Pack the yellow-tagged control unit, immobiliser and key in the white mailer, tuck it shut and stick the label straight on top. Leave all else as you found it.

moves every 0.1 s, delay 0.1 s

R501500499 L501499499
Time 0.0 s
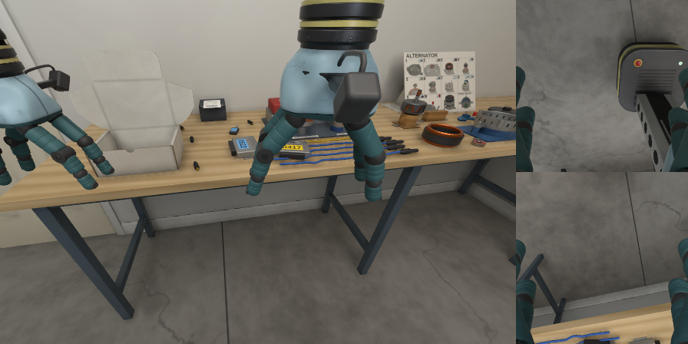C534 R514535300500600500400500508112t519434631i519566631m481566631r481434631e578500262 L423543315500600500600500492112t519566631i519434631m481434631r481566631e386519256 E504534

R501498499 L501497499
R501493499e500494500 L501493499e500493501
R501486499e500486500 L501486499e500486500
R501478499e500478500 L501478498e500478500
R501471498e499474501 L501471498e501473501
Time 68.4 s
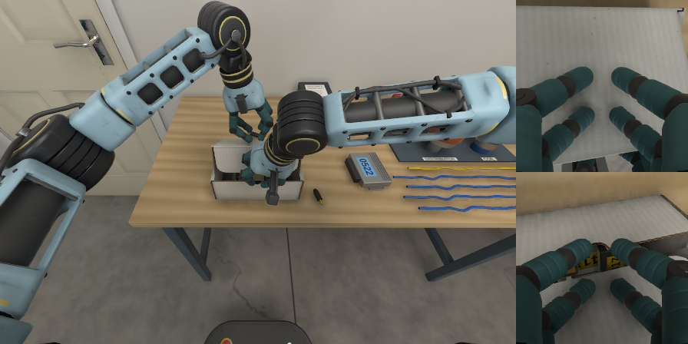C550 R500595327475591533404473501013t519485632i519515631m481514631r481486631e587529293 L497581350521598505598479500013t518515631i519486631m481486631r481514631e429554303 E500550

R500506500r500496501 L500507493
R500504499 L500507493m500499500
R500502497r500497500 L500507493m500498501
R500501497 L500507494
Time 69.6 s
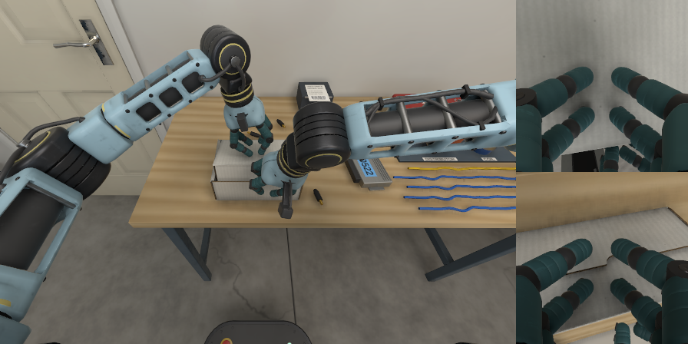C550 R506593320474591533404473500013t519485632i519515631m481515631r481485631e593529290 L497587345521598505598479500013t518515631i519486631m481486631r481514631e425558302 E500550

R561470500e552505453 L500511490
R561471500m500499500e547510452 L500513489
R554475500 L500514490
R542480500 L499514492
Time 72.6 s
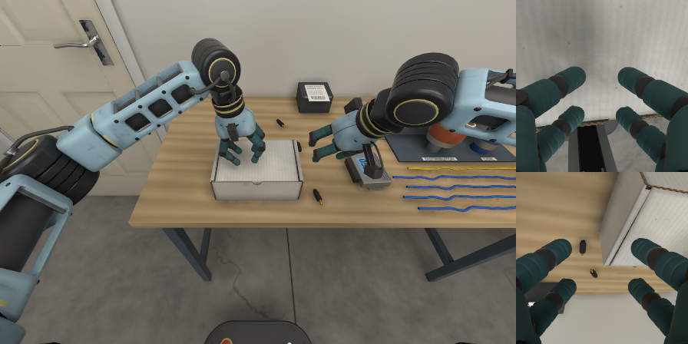C550 R539582339479586546405493470045t519469632i519530631m481531631r481469632e613534270 L490591343517598504598483500024t518520631i519480631m481478631r481520631e419560300 E500550

R517509573526470470500 L431490521498500509500e477481493
R517508574525471468500 L432491521498500509500m500501500e477476492
R518508574524473466500 L436491519498500509500e482477493
R518508573523475464500 L446492516498501508500
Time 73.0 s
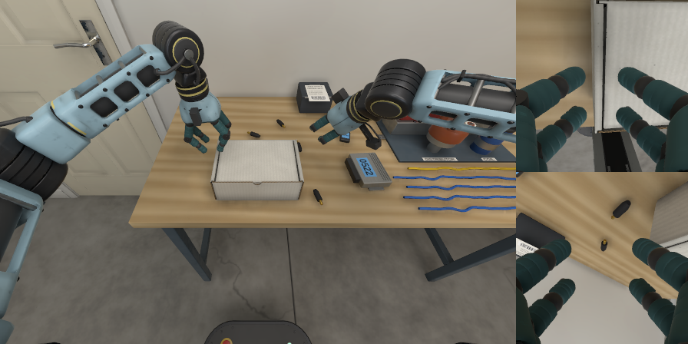C550 R545585367487575565429539442045t519469632i519531631m481531631r481469632e607534280 L465587351507600502600493500024t518520631i519480631m481480631r481520631e409552297 E500550

R517508573523476463500 L458493513499500506500
R517508571521478463500 L474496507499500504500
R516508567519480464500e464507529
R513506557516484469500 L496499500
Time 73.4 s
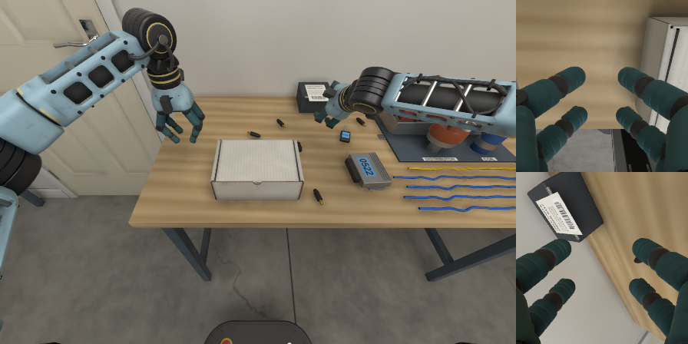C550 R551587389495563578464571440046t519469632i519531631m481531631r481469632e600535287 L452585355501600500600499500024t518520631i519480631m481480631r481520631e407549295 E500550

R510504544513488475500
R506501526509493484500
R503500512505497491500
hold
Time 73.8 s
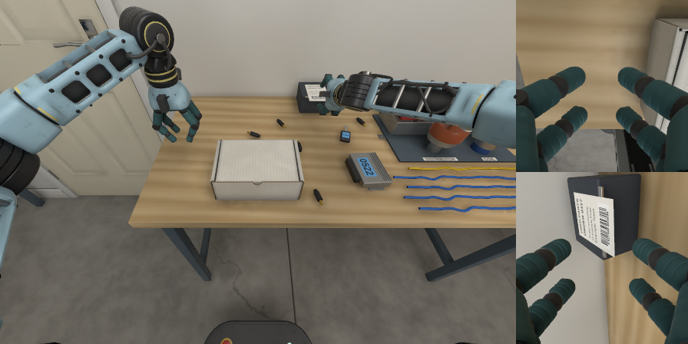C550 R555589405500552586497586448046t519469632i519531631m481531631r481469632e591538293 L451585355500600500600500500024t518520631i519480631m481480631r481520631e407549295 E500550

hold
hold
hold
hold
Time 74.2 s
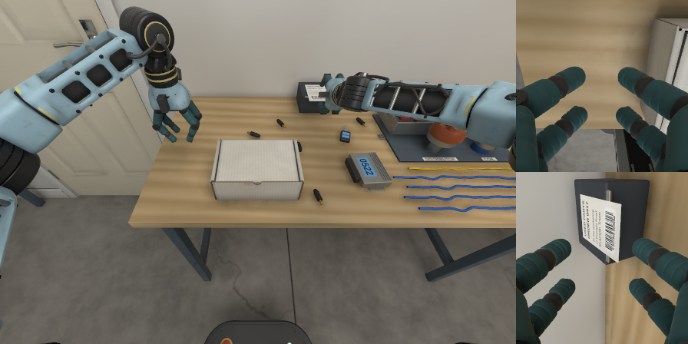C550 R555589406501550587500587450046t519469632i519531631m481531631r481469632e590538294 L451585355500600500600500500024t518520631i519480631m481480631r481520631e407549295 E500550

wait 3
R500508507t500506500i500495500m500495500r500506500 L500500500
R500518515
R499527522500499500500t500506500i500494500m500495500r500506500
R499530525t500506500i500494500m500495500r500506500
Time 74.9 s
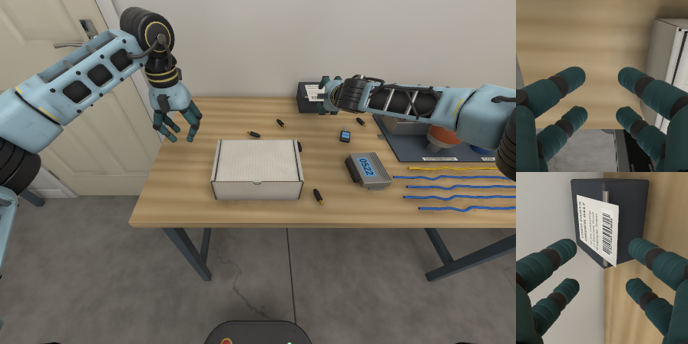C550 R555594411500550586500586450036t519475632i519527631m481527631r481474632e586542297 L451585355500600500600500500024t518520631i519480631m481480631r481520631e407549296 E500550

R499527525t500506500i500494500m500495500r500506500
R499520524t500506500i500494500m500495500r500506500
R499512522t500506500i500494500m500495500r500506500
R500506520t500506500i500494500m500495500r500506500 L500499498
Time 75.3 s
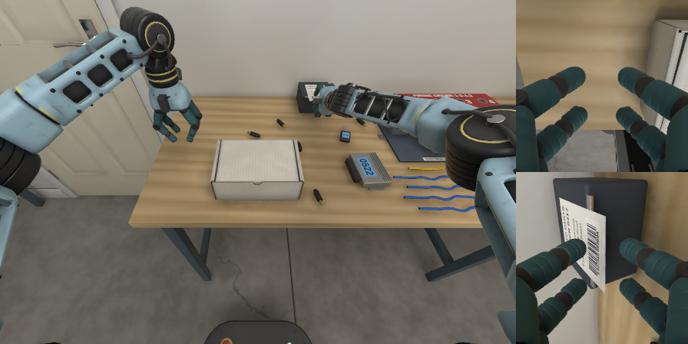C550 R555602419500551586501586449021t519482632i519520631m481521631r481481632e575550301 L451585355500600500600500500024t518520631i519480631m481480631r481520631e407549295 E500550

R500502513t500506500i500494500m500495500r500506500
R500500506t500506500i500494500m500495500r500506500
Rt500506500i500494500m500495500r500506500
Rt500506500i500494500m500495500r500506500
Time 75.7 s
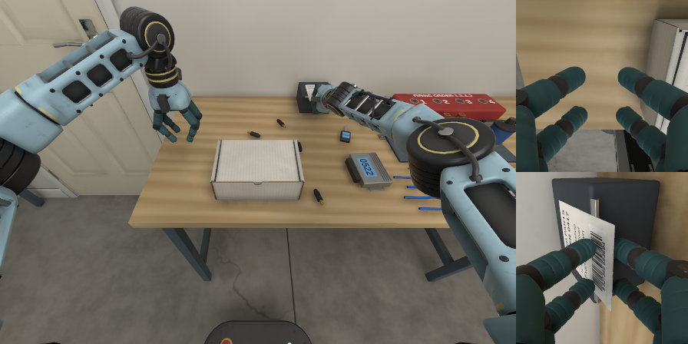C550 R555603423500550586501586450007t519490632i519513631m481516631r481488632e568555302 L451585355500600500600500500024t518520631i519480631m481480631r481520631e407549295 E500550

R500499498t500506500i500494500m500495500r500506500
Ri500494500m500495500r500506500
R500500498t500501499i500499499m500495500
Rm500495500r500502499
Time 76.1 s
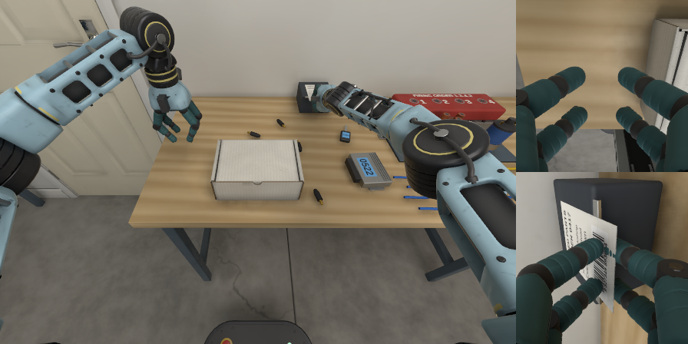C550 R555602424500550587500587450000t519494632i519510632m481510631r481493632e567556302 L451585355500600500600500500024t518520631i519480631m481480631r481520631e407549296 E500550

Rt500505498i500494498m500497499r500505498
Rt500509497i500487495m500492496r500511495
R500500498t500512495i500482492m500486493r500516492
R500499497t500513494i500481491m500485492r500517491
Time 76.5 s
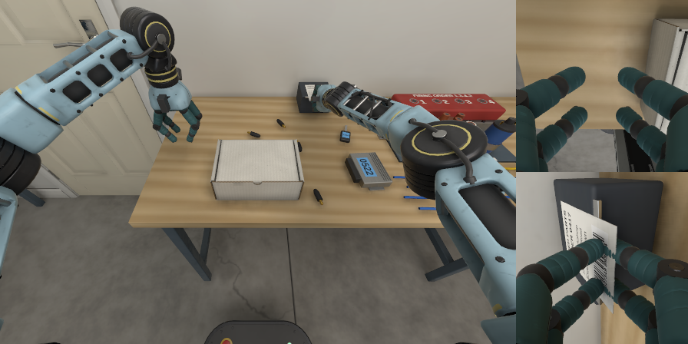C550 R555602424500550587500587450000t519495631i519508632m481509631r481494631e567556302 L451585355500600500600500500024t518520631i519480631m481480631r481520631e407549296 E500550

R500495496t500512494
R500489495
R500482492
R500476488
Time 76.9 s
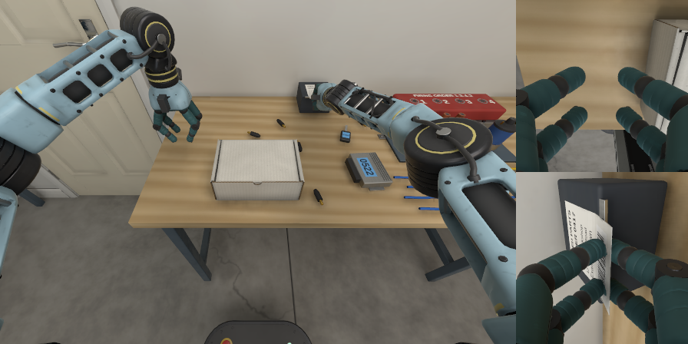C550 R555600423500550587501587450000t519496631i519507631m481507630r481495631e568553301 L451585355500600499600500500024t518520631i519480631m481480631r481520631e407549295 E500550

R500471483
R501469480
R501469477
R500467473 L500500500
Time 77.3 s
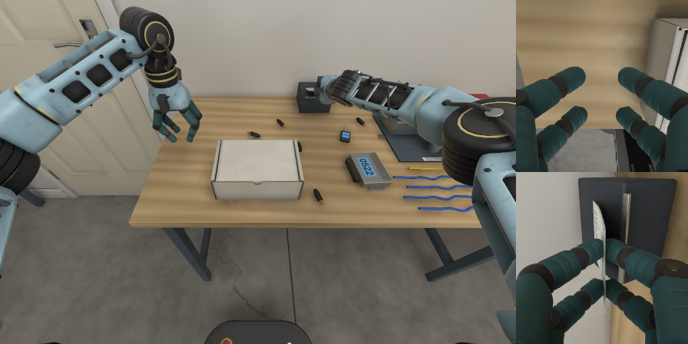C550 R555591419500550587500587450000t519496631i519507631m481507630r481496631e578543300 L451585355500600500600500500024t518520631i519480631m481480631r481520631e407549296 E500550

R497467467e533475484
R492469462
R482476457
R471483453499500500500
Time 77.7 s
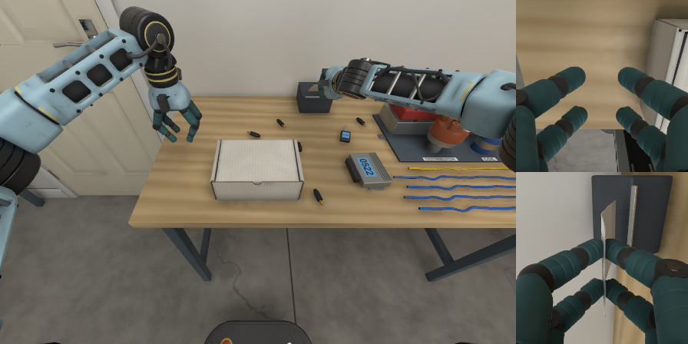C550 R553581407500550587500587450000t519496631i519507631m481507630r481496631e588535294 L451585355500600500600500500024t518520631i519480631m481480631r481520631e407549295 E500550

R462491448498500500500
R456495445497500500500
R452497442
R451498442497500500500e494487499
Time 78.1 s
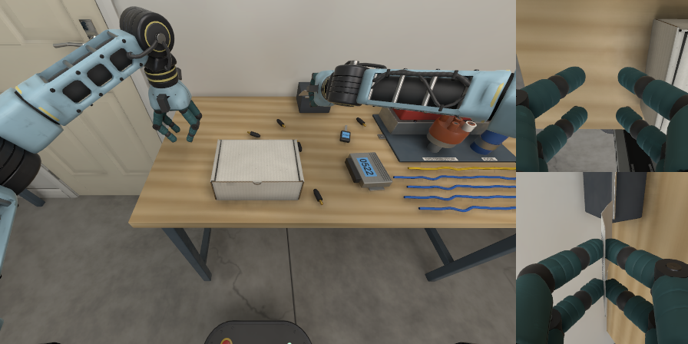C550 R539578390500551586500586449000t519496631i519507631m481507630r481496631e592531290 L451585355500600500600500500024t518520631i519480631m481480631r481520631e407549295 E500550

R451498442497500500500e489487502
R451498442497500500500e484486504
R451499442497500500500
R451499442497500500500
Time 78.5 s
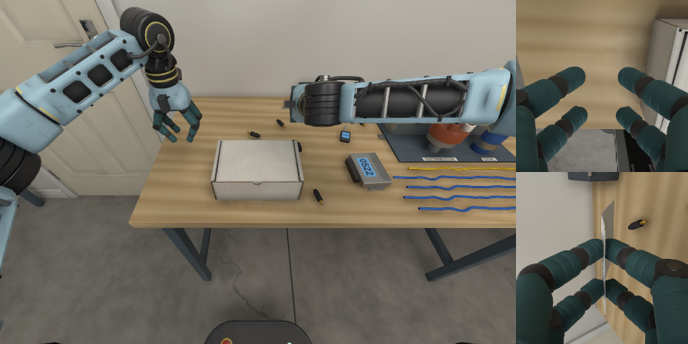C550 R523578371500553585500585447000t519496631i519507631m481507630r481496631e588526291 L451585355500600500600500500024t518520631i519480631m481480631r481520631e407549296 E500550

R452499442497500500500
R453499444497500500500
R457499449
R463499455498500500500
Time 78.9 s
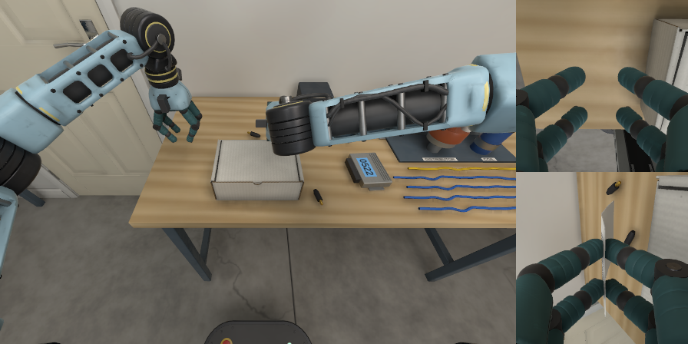C550 R508577353500556583500583444000t519496631i519507631m481507630r481496631e579523294 L451585355500600500600500500024t518520631i519480631m481480631r481520631e407549296 E500550

R471499464e472493505
R478499472498500500500
R486499483
R493500491
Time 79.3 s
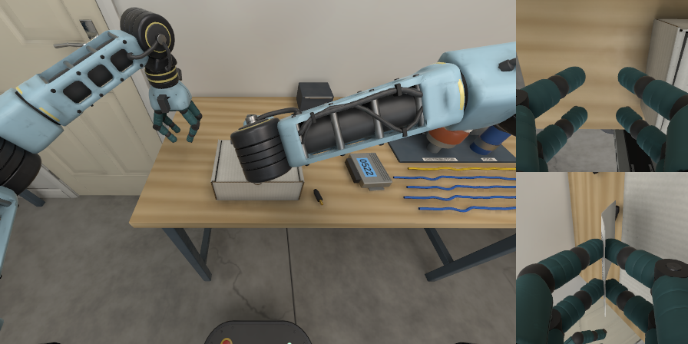C550 R499577343500557582500582443000t519496631i519507631m481507630r481496631e571521295 L451585355500600500600500500024t518520631i519480631m481480631r481520631e407549296 E500550

hold
hold
hold
hold
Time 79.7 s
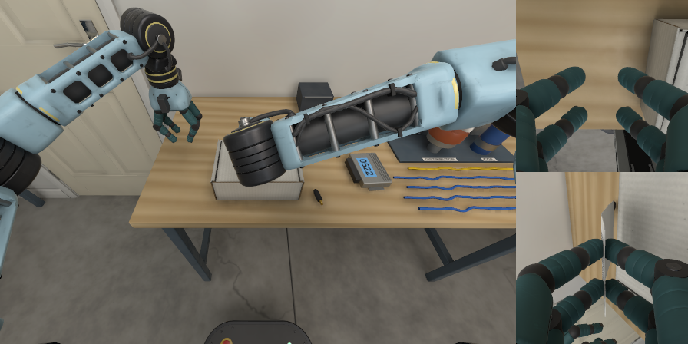C550 R498577343500557582500582443000t519496631i519507631m481507630r481496631e571521296 L451585355500600500600500500024t518520631i519480631m481480631r481520631e407549296 E500550

hold
R502500499
hold
R502500498
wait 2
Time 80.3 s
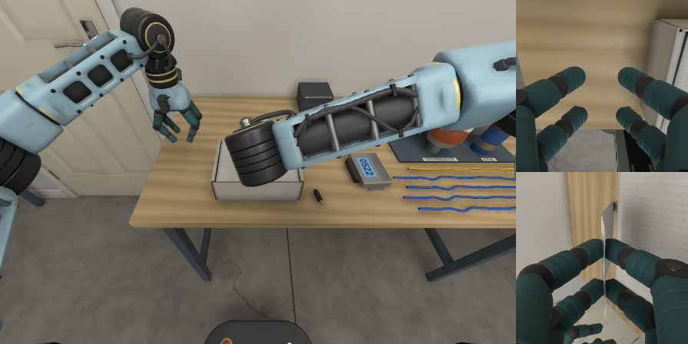C550 R499578342500557582500582443000t519496631i519507631m481507630r481496631e571521295 L451585355500600500600500500024t518520631i519480631m481480631r481520631e407549296 E500550

hold
R501505498499500500500 L513501499
R501512498498500500500 L527502499
R501518497496500500500 L543504499
R501520496496500500500 L554505499
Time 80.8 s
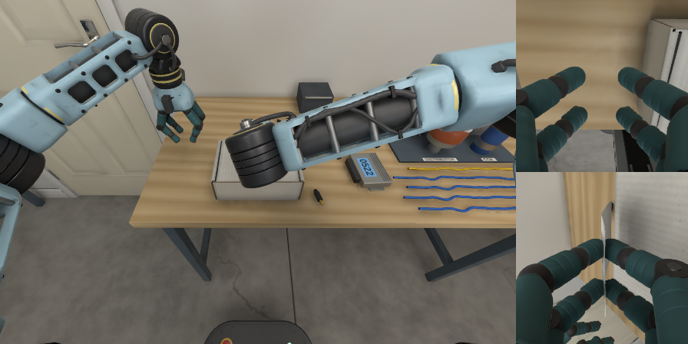C550 R499580342500559581500581441000t519496631i519507631m481507630r481496631e571523296 L456586356500600500600500500024t518520631i519480631m481480631r481520631e412549298 E500550

R501521494494500500500 L560505498
R500521492493500500500 L562505498
R500520491493500500500 L563505498
R500520490493500500500 L562506499
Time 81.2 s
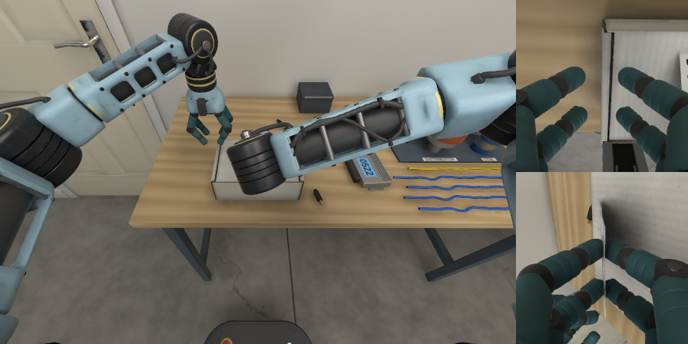C550 R499586341501563578500578437000t519496631i519507631m481507630r481496631e570525297 L473588355500600499600500500024t518520631i519480631m481480631r481520631e421549301 E500550

R501519491493500500500 L555507498
R501517492493500500500 L546509497
R500512495 L534512496
L524516496
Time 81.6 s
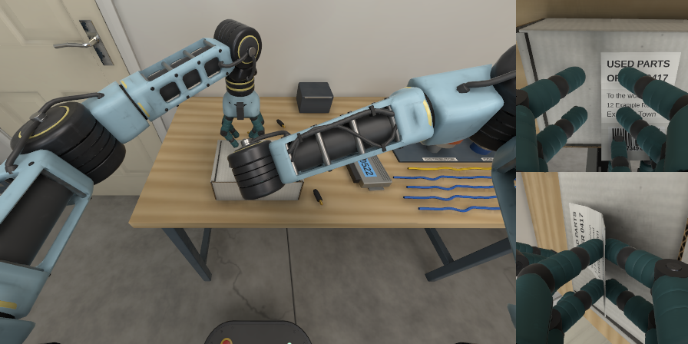C550 R499594338501570572500572430000t519496631i519507631m481507630r481496631e570528298 L493591355500600499600500500024t518520631i519480631m481480631r481520631e439549304 E500550

L515517496
L509516496
L504514497
L501512498
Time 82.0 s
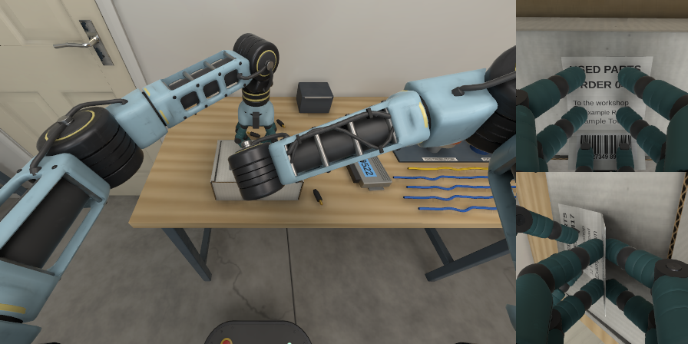C550 R499595337501571571500571429000t519496631i519507631m481507630r481496631e570529299 L498596354500600499600500500024t518520631i519480631m481480631r481520631e441552304 E500550

hold
hold
hold
Rt500506497i500492496m500494497r500508496 Lt500501500
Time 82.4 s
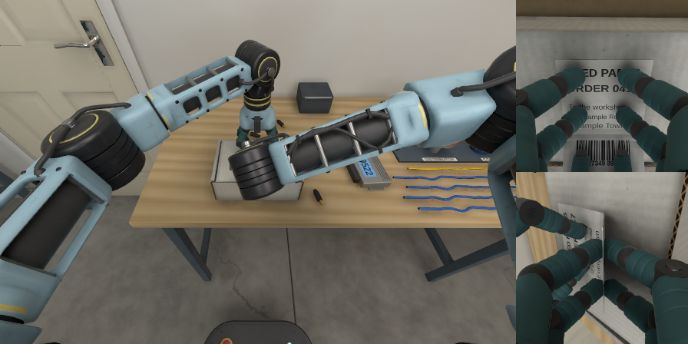C550 R499595338501571571500571429000t519496631i519507631m481507630r481496631e570529299 L499598354500600500600500500024t518520631i519480631m481480631r481520631e442552304 E500550

Rt500501500i500501500m500500501r500499500
Rt500498500i500502500m500502500r500498500
Rt500495500i500504500m500504500r500496500 L500505499r500501501
Rt500488499i500509499m500510499r500489499
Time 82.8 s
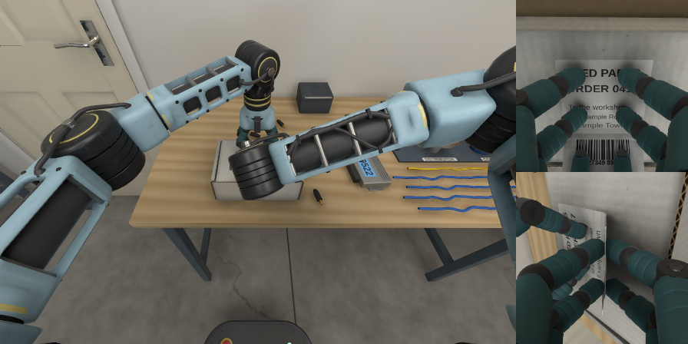C550 R499595338501571571500571429000t519495631i519510632m481510631r481494631e570529299 L499598354500600500600500500024t518520631i519480631m481480631r481520631e442552304 E500550

Rt500488500i500511499m500512500r500488500 Lm500500501
Ri500510498m500506500 Lt501501500i500500501
Ri500507498
hold
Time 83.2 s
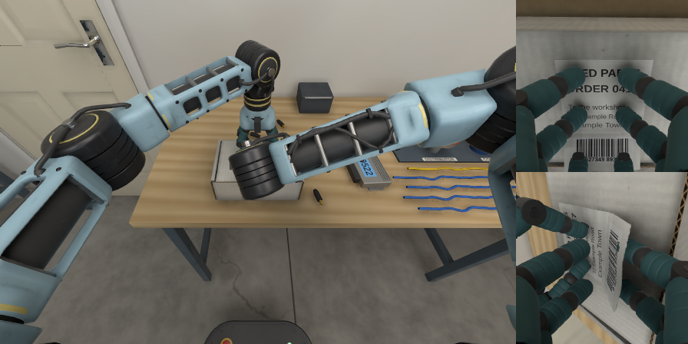C550 R499595338500570571500571430023t519482631i519521631m481519631r481482631e570529299 L499598354500600500600500500024t519520631i519480631m481480631r481520631e442552304 E500550

Ri500502499 Li500500501
Ri500501499
Ri500500499
Ri500499500 Lt499501501
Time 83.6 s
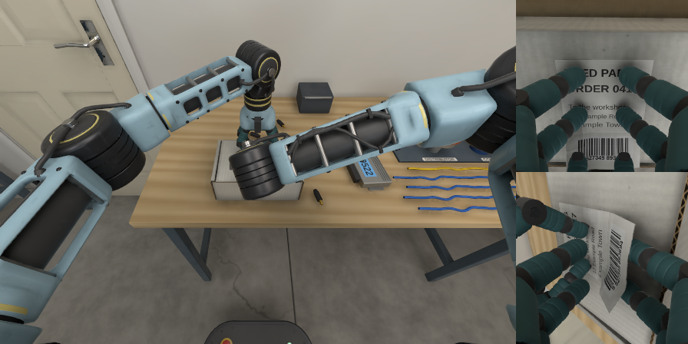C550 R499595338500570571500571430025t519482631i519523630m481519631r481481631e570529299 L499598354500600500600500500024t519520631i519480631m481480631r481520631e442552304 E500550

Ri500499500
Ri500499500 Lt499500501
Ri500498500
R500499498
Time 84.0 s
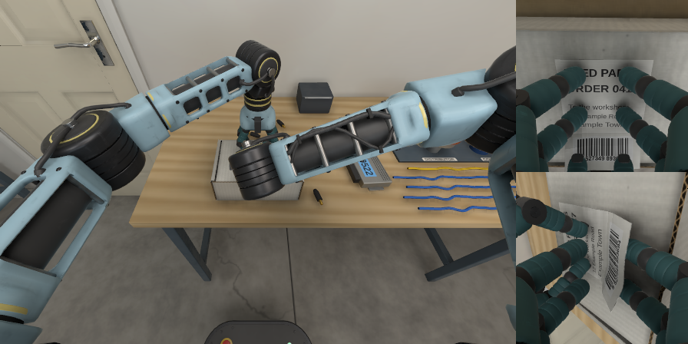C550 R499595338500570571500571430024t519482631i519521631m481519631r481481631e570529299 L499598354500600500600500500024t519520631i519480631m481480631r481520631e442552304 E500550

R500499494i500498500
R501500489
R501499486498500500500
R502498485496500500500i500499501 Lt499501500
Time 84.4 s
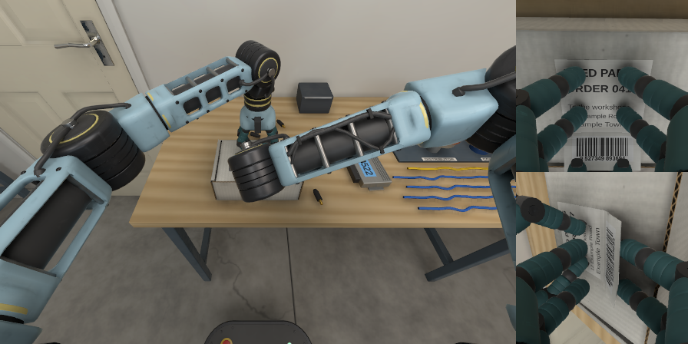C549 R499595336500571571500571429022t519482631i519519630m481519631r481481631e570529299 L499598354500600501600500500024t519520631i519480631m481480632r481520631e442552304 E500550

R502496486492500500500 Li500501500
R504494487489500500500 L499504499
R508492489486500500500 L499499499t500501500m500500499r500500499
R515491491485500500500 L500494498
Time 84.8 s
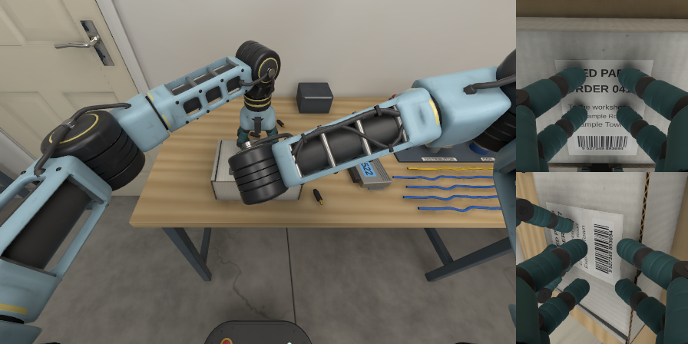C549 R500593331500577564500564423021t519482631i519519631m481519631r481481631e573528298 L499598354500600501600500500024t518520631i519480631m481480632r481521631e442552304 E500550

R530489494484500500500e535496487 L500491494
R545487496482500500500 L500491489
R558484497480500500500 L499496486
R565483500478500500500 L500502487t500499500i500499500
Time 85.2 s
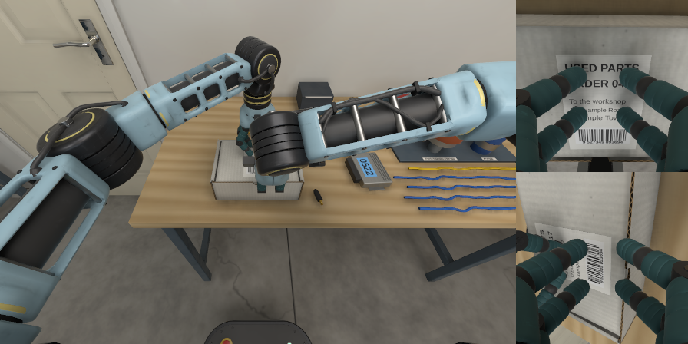C550 R510590328500587548500548413021t519482631i519519631m481519631r481481631e587527292 L499595352500600500600500500024t518521631i519481631m481480631r481520631e440551304 E500550

R569482505478500500500 L500508492
R570483510478500500500 L500511496
R567483514480501499500e532508476 L499509498
R562485516482500499500e521505482 L499504498
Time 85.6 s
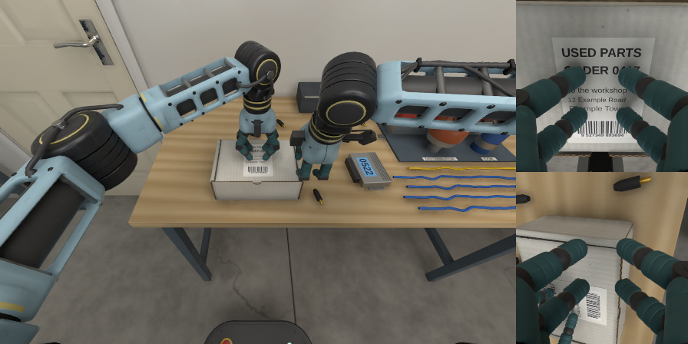C550 R529585329500596528500528404021t519482631i519519631m481519631r481481631e600530284 L499597350500600500600500500024t518520631i519480631m481480631r481520631e438552304 E500550

R552487515485500499500 L499499498
R541490513488500499500 L499494496
R525493508 L499492490t500501500
R512496503 L499491484500500500500
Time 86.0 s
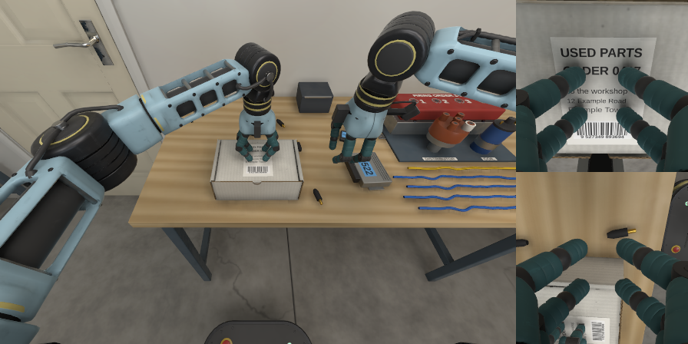C550 R549580334499600509500509400021t519482631i519519631m481519631r481481631e606531279 L499597349500600500600500500024t518520631i519480631m481480631r481520631e437552304 E500550

L498496480
L498502481
L499508487
L499511493
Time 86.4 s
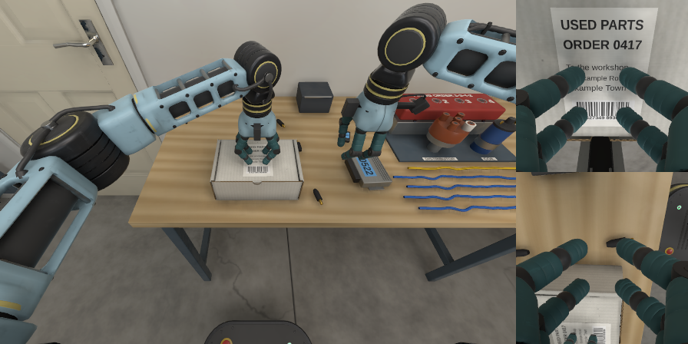C550 R551579335500600507500507400021t519482631i519519631m481519631r481481631e607531279 L499596344500600500600500500025t518521631i519479631m481480631r481520631e434553304 E500550

L499509497t500499500
L499503498
L498492498
L495481499
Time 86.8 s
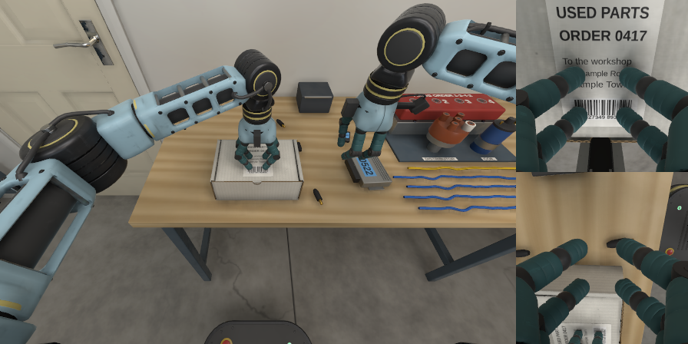C550 R551580335500600507500507400021t519482631i519519631m481519631r481481631e606531279 L499598343500600501600500500024t518520631i519480631m481480631r481520631e433554304 E500550

L482474499
L466475497e472488497
L446479496e455487491
R499499499 L432481496e445489486
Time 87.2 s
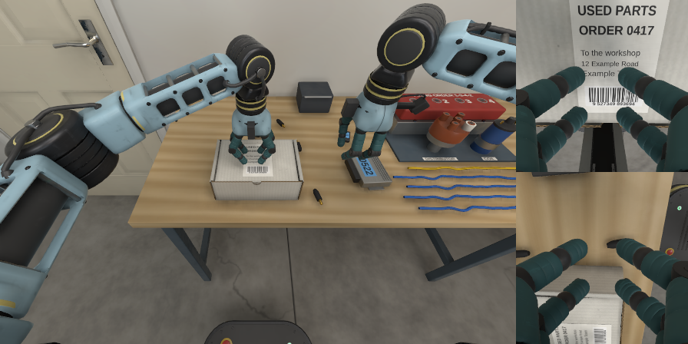C550 R551580335500600507500507400021t519482631i519519631m481519631r481481631e606531278 L494591342500600500600500500024t518520631i519479631m481480631r481520631e429551303 E500550

L424483495e442492481
L422483495e443487476
L423484495e446488472
L428485495e453489471
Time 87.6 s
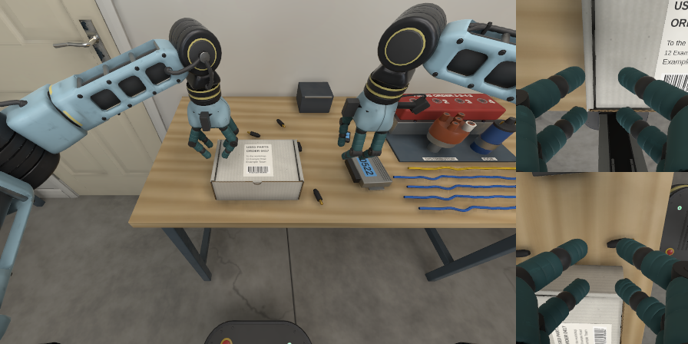C550 R551580335500600507500507400021t519482631i519519631m481519631r481481631e607531278 L468585341501600501600499500024t518520631i519479631m481480631r481520631e406546295 E500550

L438487495
L451490496
L469493498
hold
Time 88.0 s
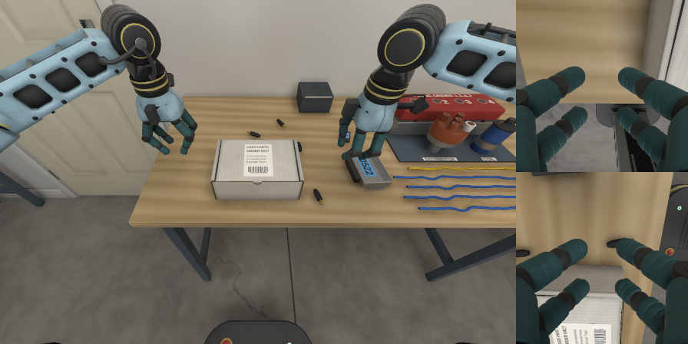C550 R551580335500600507500507400021t519482631i519519631m481519631r481481631e607531279 L450581341501600500600499500024t518520631i519479631m481480631r481520631e397545288 E500550

hold
hold
hold
hold
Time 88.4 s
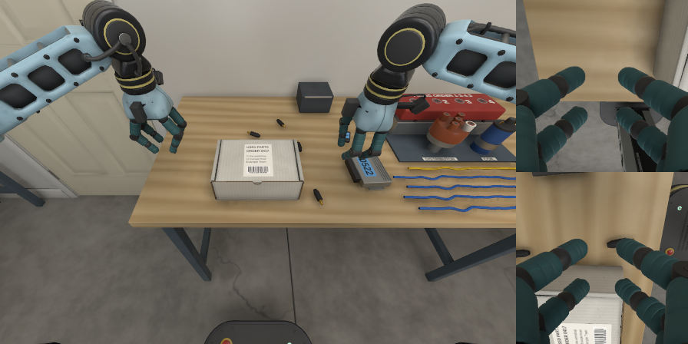C550 R551580335500600507500507400021t519482631i519519631m481519631r481481631e607531279 L446580341500600500600500500024t518520631i519479631m481480631r481520631e395545287 E500550

hold
hold
hold
hold
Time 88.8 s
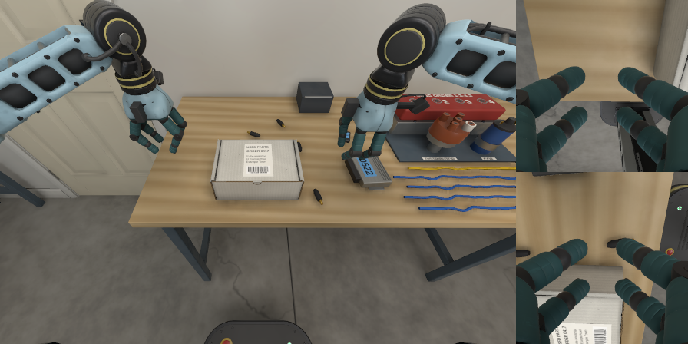C550 R551580335500600507500507400021t519482631i519519631m481519631r481481631e607531279 L446580341500600500600500500024t518520631i519479631m481480631r481520631e395545287 E500550

hold
hold
hold
hold
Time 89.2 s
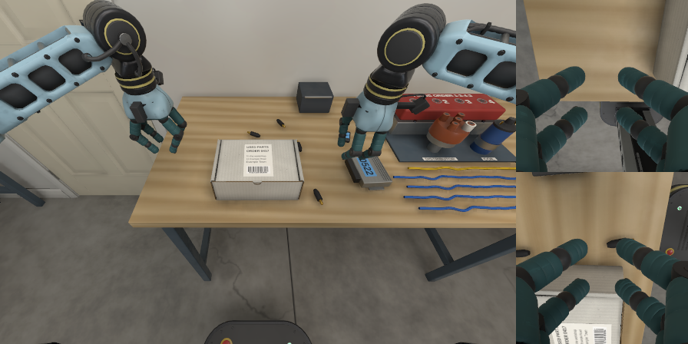C550 R551580335500600507500507400021t519482631i519519631m481519631r481481631e607531279 L446580341500600500600500500024t518520631i519479631m481480631r481520631e395545287 E500550

done
